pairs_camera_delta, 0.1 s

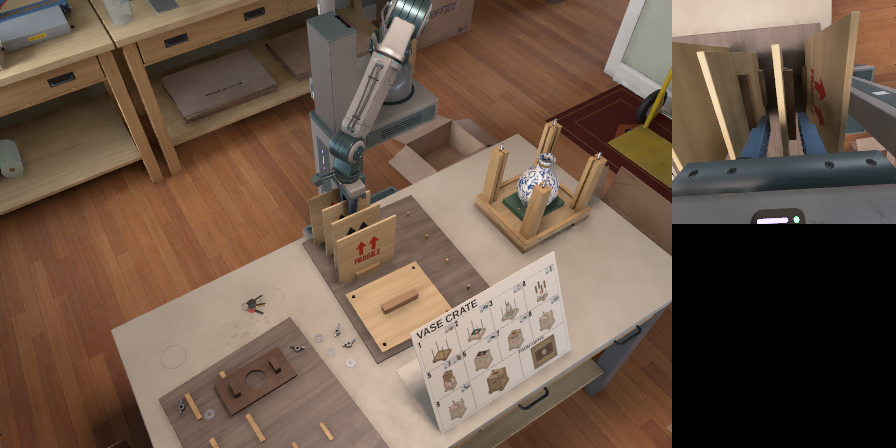R 37 -50 1564, 4 64 77, -47 -67 58, 34. Base. Camera 1361, -5 -64 -77

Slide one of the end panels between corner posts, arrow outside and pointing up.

position x=+1 y=+5 z=+6 rotation rx=-0.2 ry=+0.0 rz=+0.0 | base forward=+0 left=+0 turn_left=+0.0
